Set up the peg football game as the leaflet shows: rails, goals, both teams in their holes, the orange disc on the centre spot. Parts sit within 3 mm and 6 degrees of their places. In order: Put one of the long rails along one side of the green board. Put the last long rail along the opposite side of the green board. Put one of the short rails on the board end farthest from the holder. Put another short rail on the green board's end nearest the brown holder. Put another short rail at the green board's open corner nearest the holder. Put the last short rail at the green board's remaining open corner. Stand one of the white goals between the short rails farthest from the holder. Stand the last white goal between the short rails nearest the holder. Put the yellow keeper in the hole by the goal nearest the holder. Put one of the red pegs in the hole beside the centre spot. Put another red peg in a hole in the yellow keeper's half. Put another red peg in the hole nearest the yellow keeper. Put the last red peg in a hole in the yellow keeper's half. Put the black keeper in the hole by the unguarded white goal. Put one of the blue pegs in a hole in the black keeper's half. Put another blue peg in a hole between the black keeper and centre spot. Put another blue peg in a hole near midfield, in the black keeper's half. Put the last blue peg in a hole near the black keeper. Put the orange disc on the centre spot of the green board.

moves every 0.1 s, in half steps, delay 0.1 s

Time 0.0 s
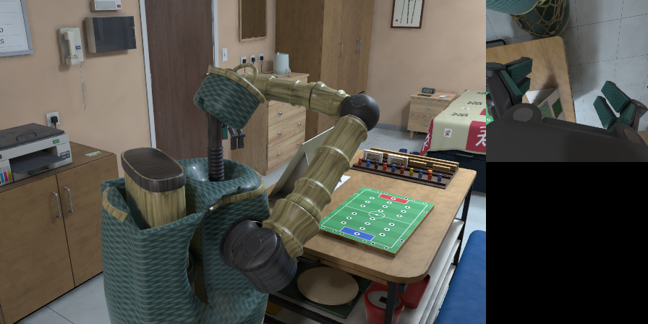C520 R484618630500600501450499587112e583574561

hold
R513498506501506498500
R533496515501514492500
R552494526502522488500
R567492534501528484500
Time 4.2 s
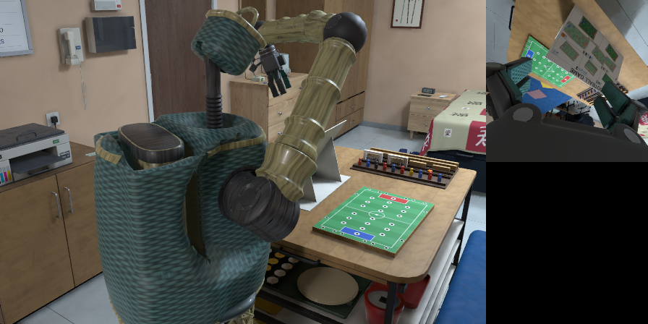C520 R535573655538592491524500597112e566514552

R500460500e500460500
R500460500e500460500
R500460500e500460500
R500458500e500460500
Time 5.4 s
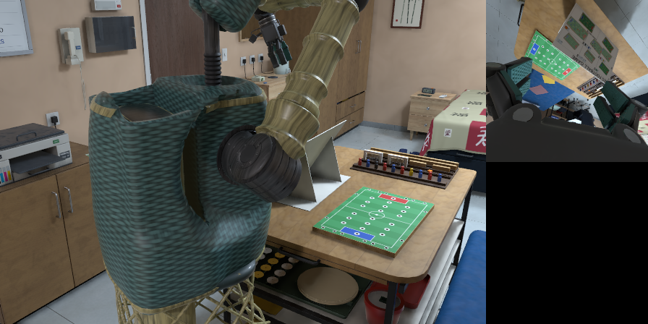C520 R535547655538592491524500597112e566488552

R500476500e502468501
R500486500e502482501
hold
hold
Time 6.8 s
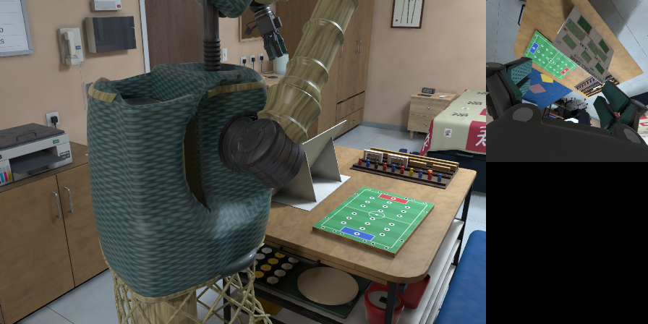C520 R529543658538592492519500598112e565484557

B500500530
B500500535
B500500540
R497500501 B500500543
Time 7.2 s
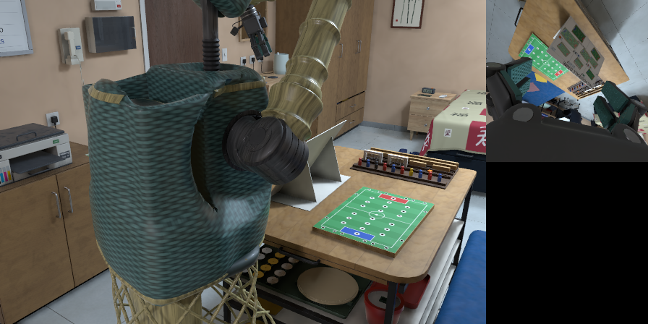C520 R514543664539592496509500600112e560484567

B500500547
B500500552
B500500556
B500500559
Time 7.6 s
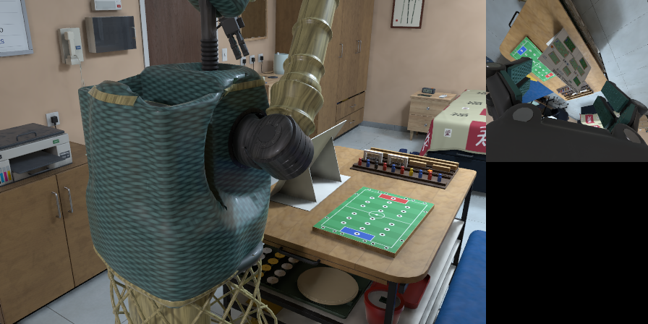C520 R491543669539592502494500600112e552484580

B500500563
R498498499 B500500566
B500500569
B500500573
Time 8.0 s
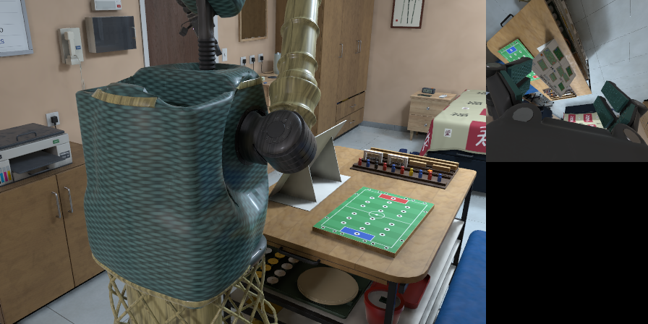C520 R461543671537592510474500597112e538484596

B500500574
B500500577
B500500580
R498500499 B500500582
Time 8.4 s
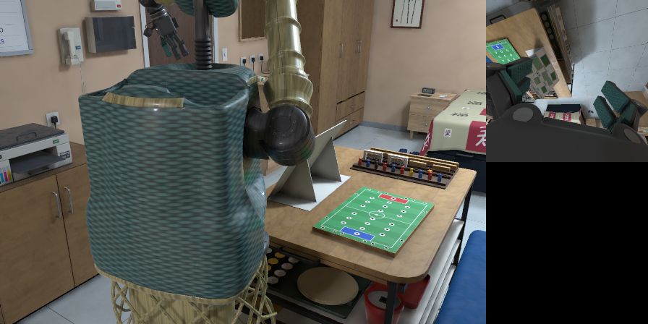C520 R427543666534592518453500588112e519484610

B500500583
B500500584
B500500586
B500500587
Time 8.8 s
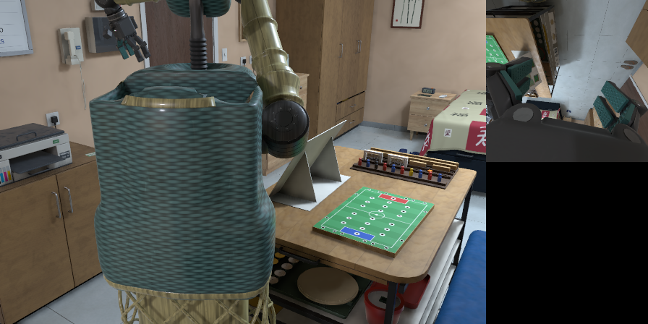C520 R392543651529592526432500574112e495484620

B500500588
B500500587
B500500589
B500500588
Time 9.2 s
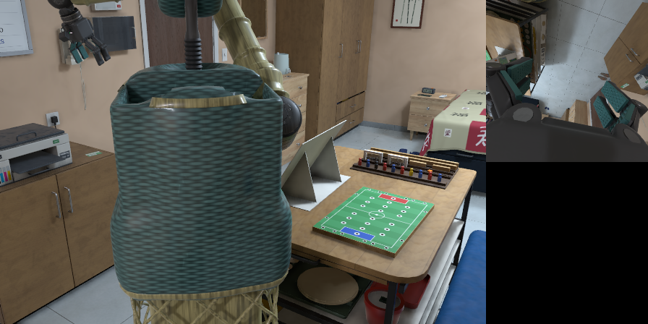C520 R360543627521592533415500553112e468484624

B500500587
B500500587
B500500585
B500500585
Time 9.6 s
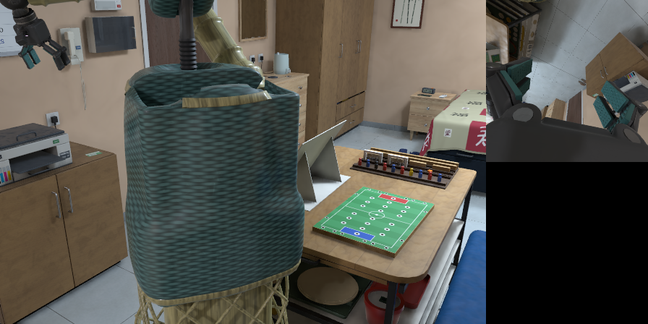C520 R336543595512592537405500530112e441484620

B500500584
B500500582
B500500579
B500500578
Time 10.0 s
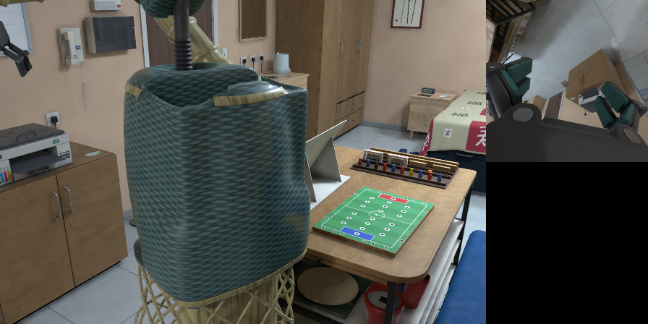C520 R322543561502592539400500505112e417484611

B500500575
B500500573
B500500569
B500500566
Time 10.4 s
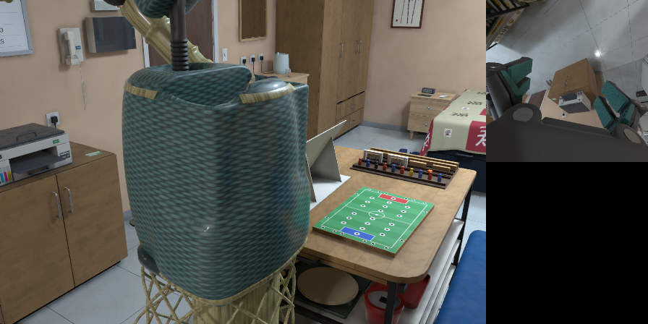C520 R317543528494592538401500483112e399484597

B500500563
B500500560
B500500556
R501500503 B500500552
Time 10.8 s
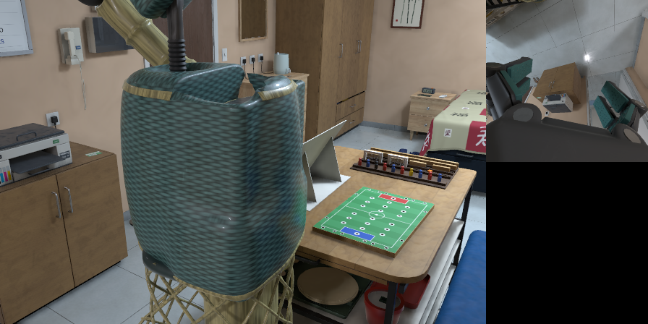C520 R318543501487592537406500466112e386484584

B500500548
B500500544
B500500539
B500500535
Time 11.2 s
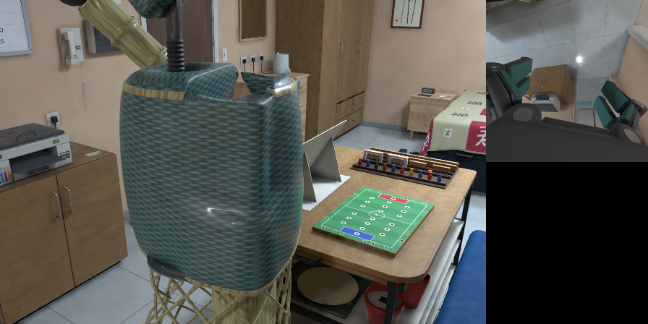C520 R322543481482592534411500454112e378484573

B500500531
B500500527
R499500502 B500500522
B500500517
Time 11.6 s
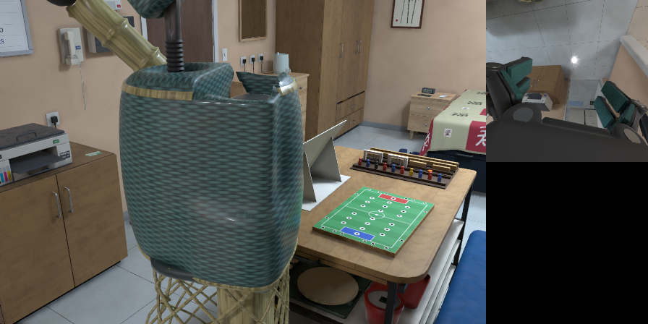C520 R325543469479592533416500446112e374484565

R499498502 B500500512
B500500507
hold
B502500499
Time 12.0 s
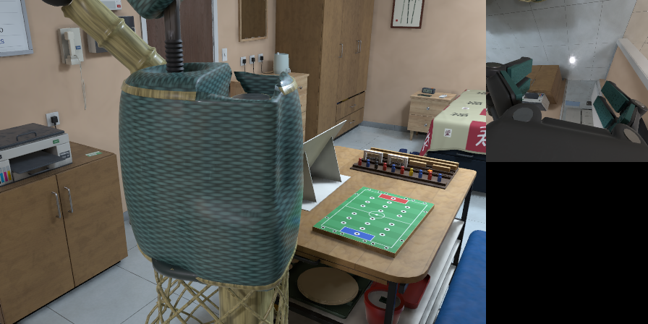C520 R327543466478592532417500444112e373484563

B505500495
B508500491
B511500488
B514500485
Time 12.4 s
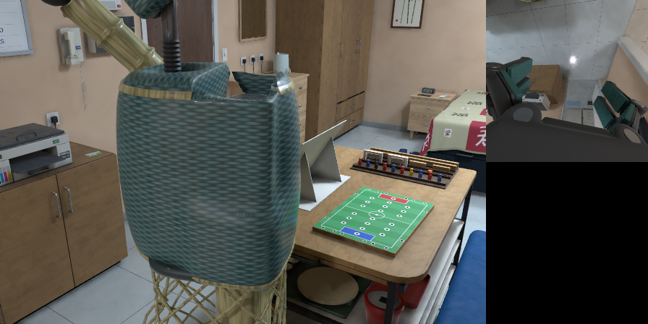C520 R322543470479592533416500446112e371484566

B517500482
B520500479
R499502504 B524500476
B527499472
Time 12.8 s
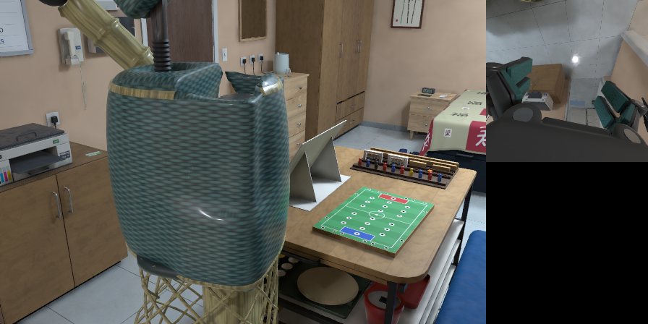C520 R311543481481592534413500451112e365484574

B530499468
B532499468
B535499465
B538499461
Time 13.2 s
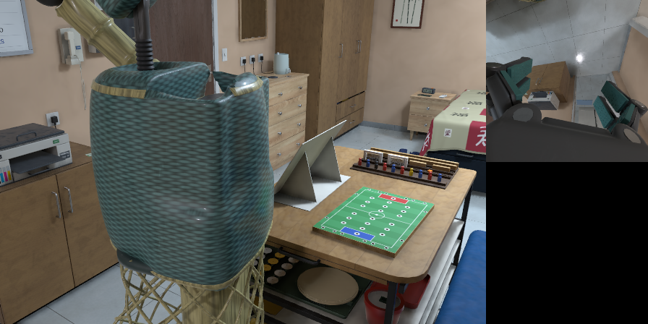C520 R295543500485592536408500460112e358484587

B541498458
B544498455
B546498455
R500498500 B549498452
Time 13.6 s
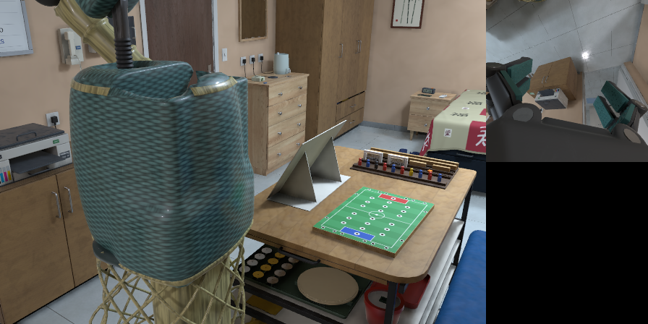C520 R276543529490592537404500473112e350484607

B551498448
R499500502 B554497445
B555497444
B557497443
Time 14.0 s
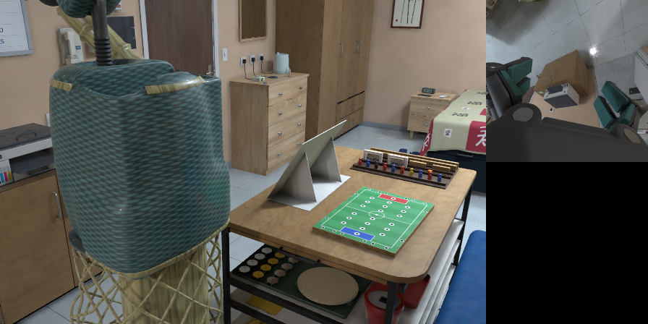C520 R257543567496592539401500489112e343484631

B560497440
B562496438
B564496435
B564496436
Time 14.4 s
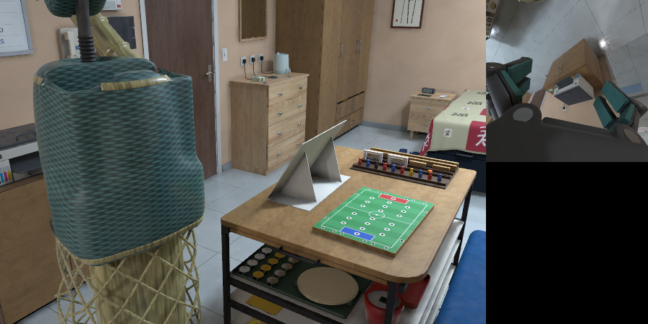C520 R244543614503592539400500508112e341484661

B566496434
B568495432
B570495430
B570495431
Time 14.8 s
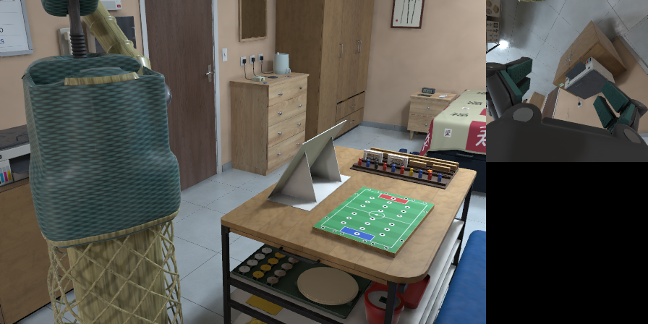C520 R241543667511592537404500528112e345484693

B571495429
R504498499 B572495428
B573495428
B573494427
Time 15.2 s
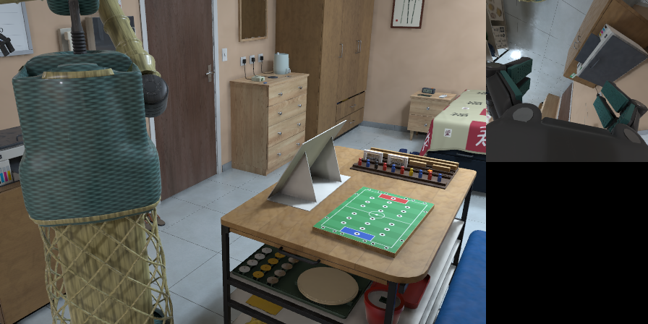C520 R249543723519592534413500549112e357484726

B573494426
B574494428
B575494427
B574494427
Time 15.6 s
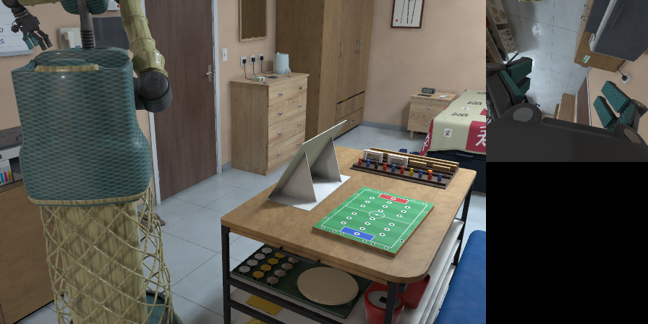C520 R271543778526592529426500567112e376484756

B575494426
B574494428
B574494428
B573495429
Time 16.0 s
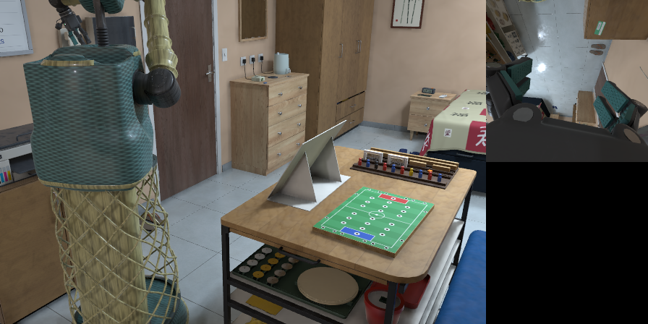C520 R305543827532592522444500583112e403484781

B572495430
B572495430
B571495432
B570495432
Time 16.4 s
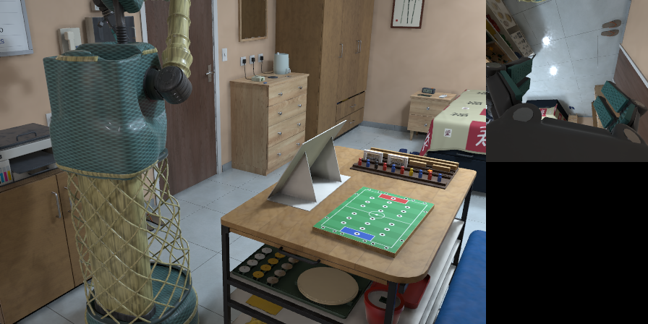C520 R347543865536592514463500593112e432484799

B568496434
B567496437
B567496436
B564496438
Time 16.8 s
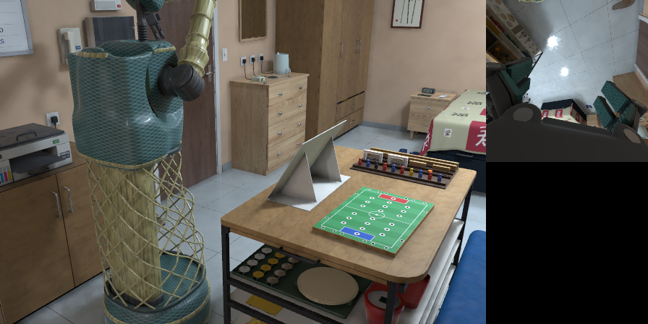C520 R394543892538592506483500599112e463484810

B562496440
B561497441
R497498497 B559497443
B557497445
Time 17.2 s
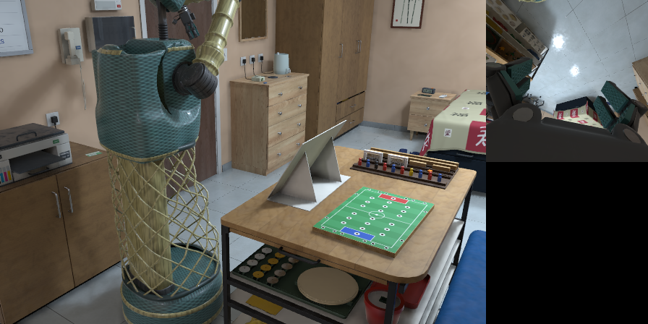C520 R440543908539592499502500600112e492484814

B556497446
B552498449
B551498451
B548498452
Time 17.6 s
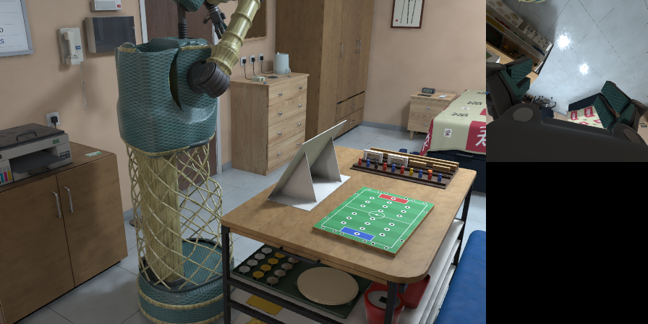C520 R482543914538592493518500598112e519484813

B545498455
B544498458
B541498461
B538499463
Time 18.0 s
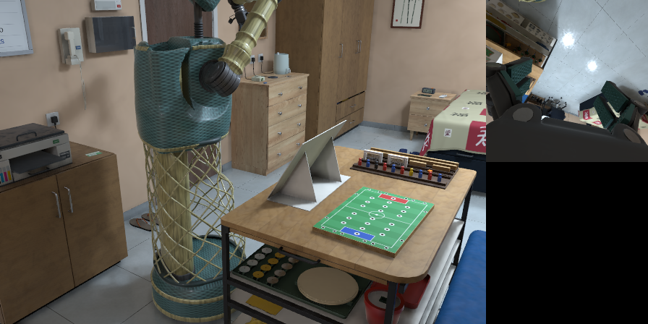C520 R517543914537592488532500595112e539484809

B535499467
R496498501 B532499468
B529499471
B527499474
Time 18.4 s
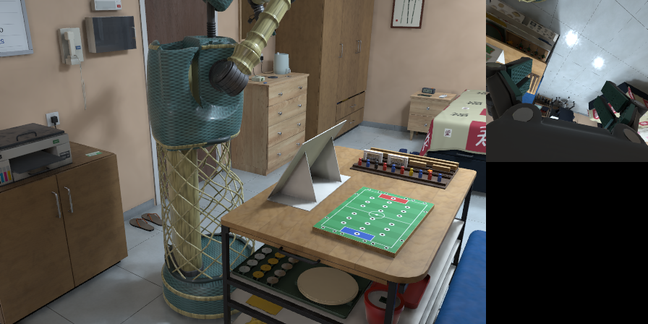C520 R542543911535592484541500591112e554484804

B523499478
B520500481
B518500484
R496500501 B515500485
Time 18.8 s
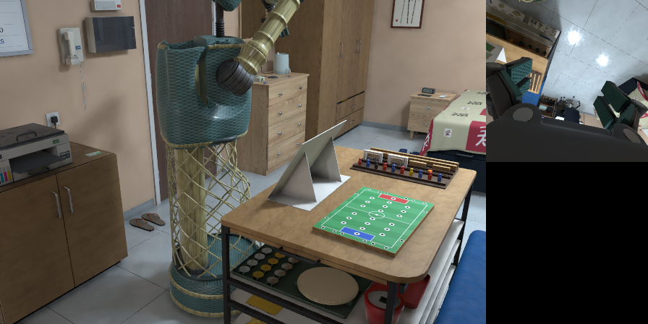C520 R558543908534592482546500589112e564484800

B511500488
B508500491
B505500493
R497498501
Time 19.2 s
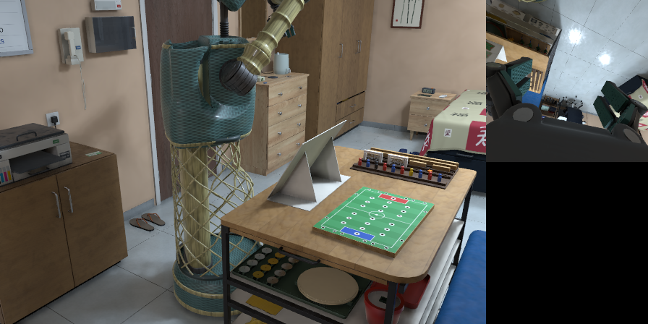C520 R565543906534592481549500587112e568484799

hold
hold
hold
hold
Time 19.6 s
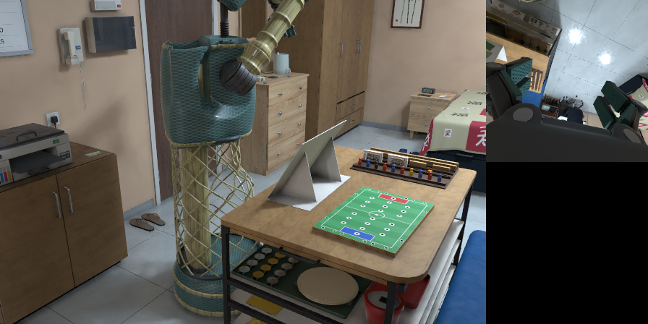C520 R565543906534592481549500587112e567484799

hold
hold
hold
B502500497
B506500487
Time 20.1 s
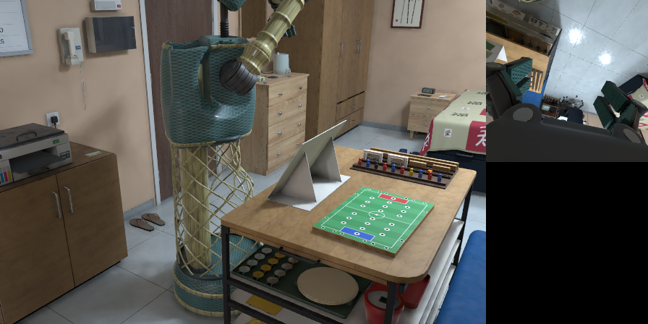C520 R565543906534592481549500587112e568484798

B511500475
R505500498 B516499463
R506500496 B522499452
B526499443
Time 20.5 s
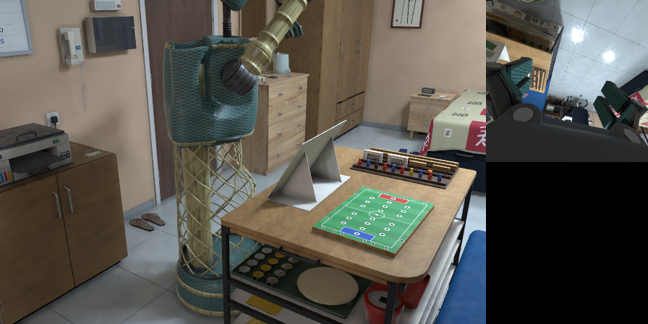C520 R581543897532592478557500582112e574484788

B529498436
B532498428
B533498426
R501500496 B534498425
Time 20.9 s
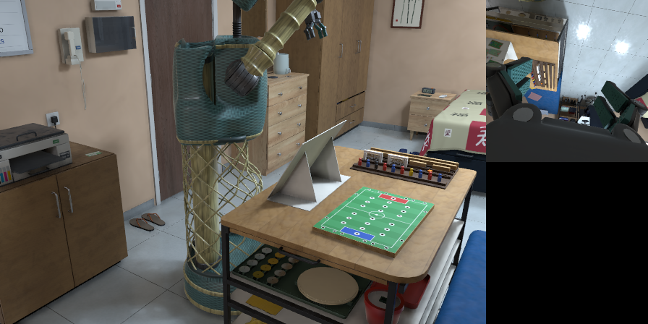C520 R612543874527592472572500569112e584484767

B533498425
B531498428
B529498435
B525499444
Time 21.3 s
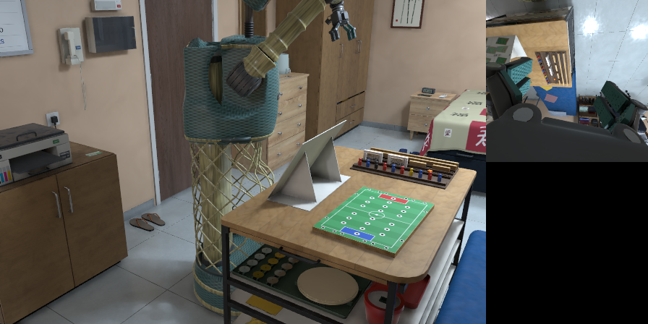C520 R640543840520592467586500551112e589484743

R499500504 B520499454
B516499463
R496498505 B511499475
B505500488
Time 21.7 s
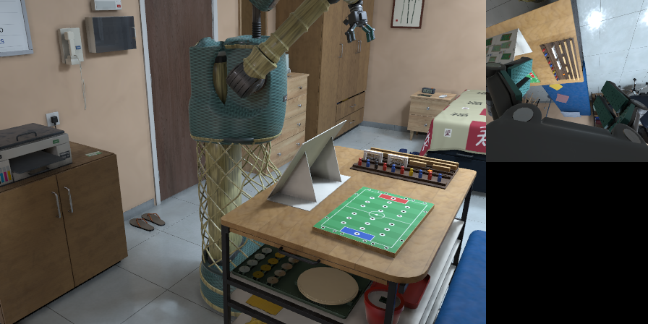C520 R652543819515592465592500540112e590484732

R496498505
hold
hold
hold
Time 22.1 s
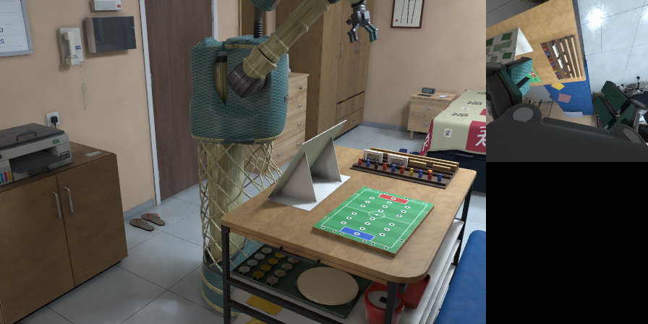C520 R653543819515592464592500539112e589484731

R507514492502510501500 B500500500
R510528489502520501500
R517542482504528501500
R520548477506532502500
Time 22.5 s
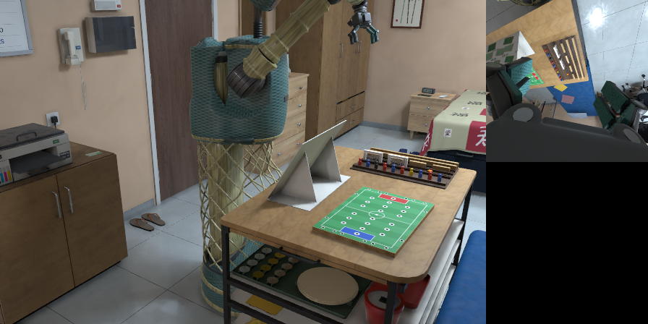C520 R654547817511593464595500530112e592486731

R522550474506536502500
R524552472504538499495
R524552474504538499500
R523552476506536500491
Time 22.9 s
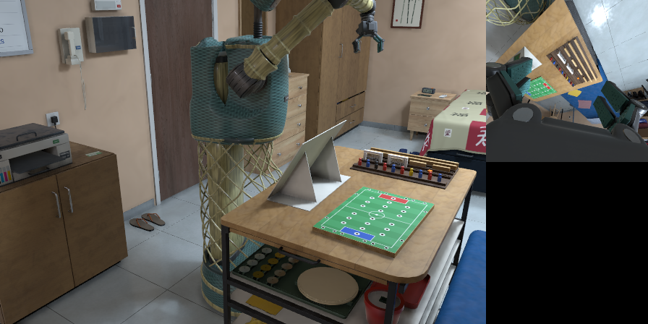C520 R659558811501594466600500503108e596491729

R524552474506536500500
R524552472506536500495
R524552472505536498500
R526552473505538498495
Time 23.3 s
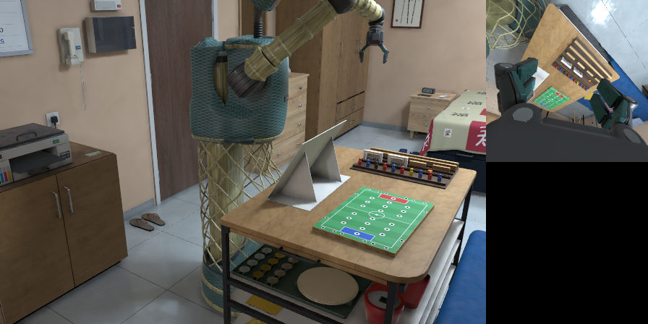C520 R665570805492596471597501475097e600496725

R526550475505538498500
R526550473505536498495
R525550471505536498500
R524550472506536496496
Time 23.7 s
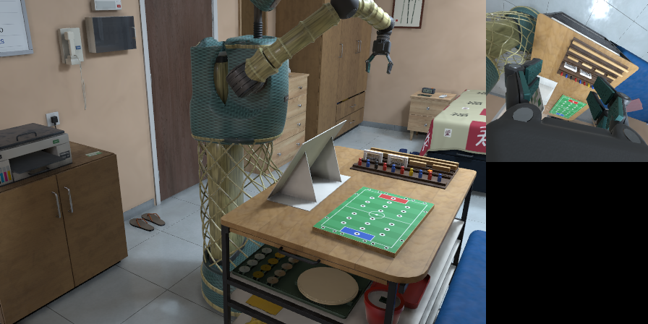C520 R670581799487597478586500449087e603501721

R527548471504536495500e508514484
R527550471504538495495e507514486
R528548474504538495500
R526548473504536495495
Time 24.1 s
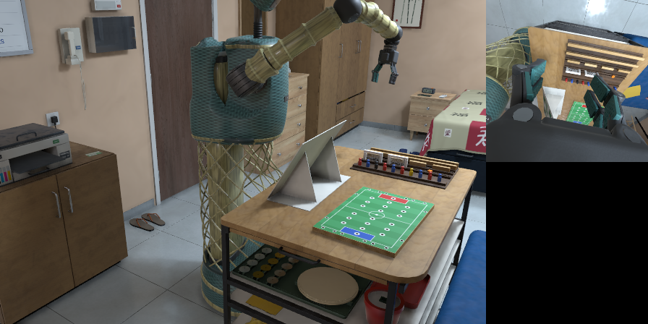C520 R676592793484598485569500427077e605504717

R527548471504536495500
R527550471504536495496
R529548470502538494500
R529548472502538494495
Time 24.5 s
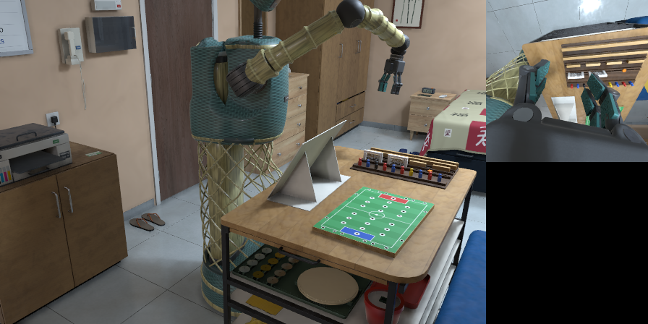C520 R682603787484598492546500411068e608509713

R527550471502536494500
R527550471502536494496
R527548469501538492500
R529548470500538494495
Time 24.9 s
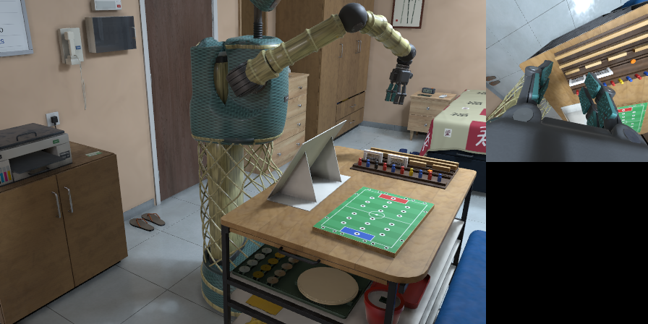C520 R689613781487599498520500402058e610513710

R529548472500536494500e508512501
R529550470500536494495
R529548470498538493500
R527548469498538493495
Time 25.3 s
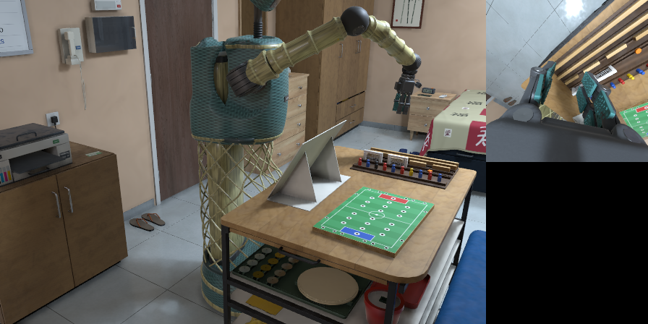C520 R695624774491600501492500400048e612517710

R527548471498536493500
R527548471498536493496e512524496
R527548471498538493500e514526496
R529550470498538495495
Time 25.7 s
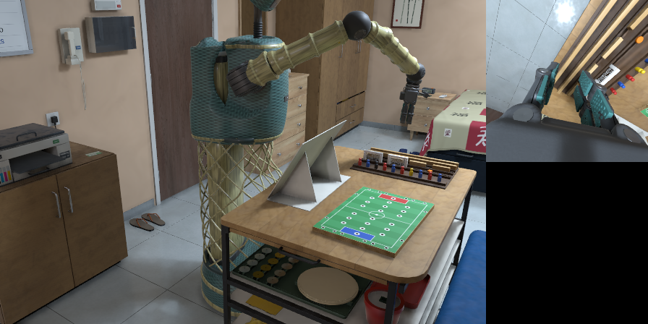C520 R701635768495600502464500407038e614521709

R529556470496536494500e516532503
R529560470496532494495e517546489
R527566469498518495500e519556483
R525568471499506497500e518556489
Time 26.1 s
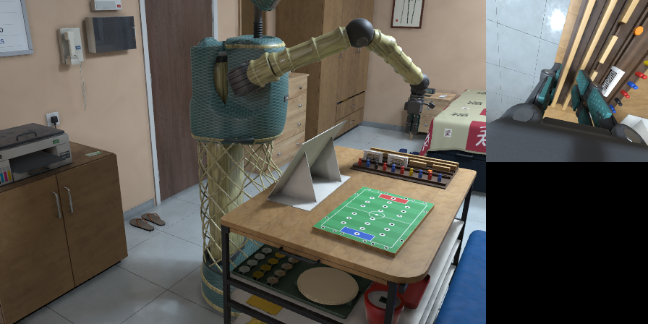C520 R707647761499600500442500418028e618531708

R520562477e518550498
R512552489e515540501
R506540496e509528503
R501526496e506516502
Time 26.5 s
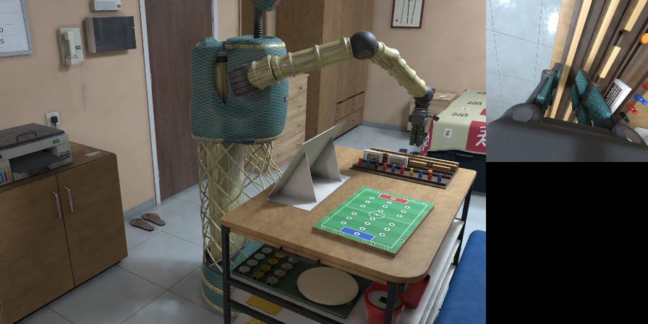C520 R711660757499600500441500419028e621541708

R499514497e502506501
hold
hold
hold
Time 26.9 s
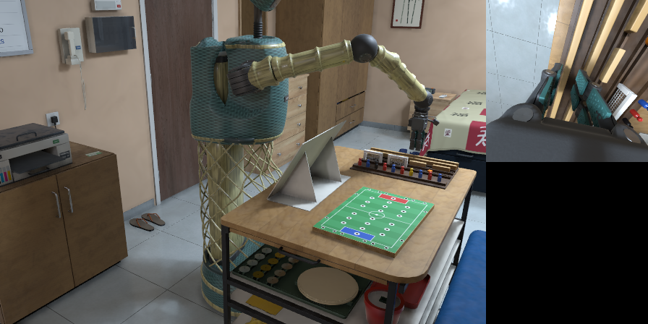C520 R711663757500600500442500419028e621541708

hold
hold
R494514506
R488530511
R490542511
